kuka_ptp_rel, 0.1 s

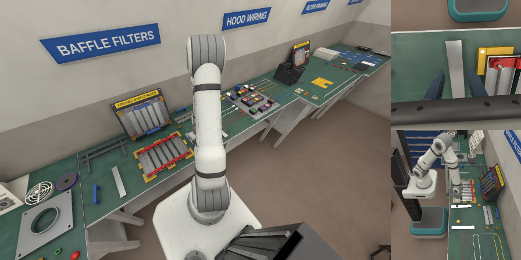R joints 29 33 134 0 13 -31, 381 -178 53, -1 0 -100, -5 100 0, 40. Torso joints 543. Base. Camera -13 107 769, 53 -36 -77, -56 -83 0

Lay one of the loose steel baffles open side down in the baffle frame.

PTP_REL {A1 -0.06, A2 1.60, A3 -0.39, A4 -0.01, A5 -1.21, A6 0.08}
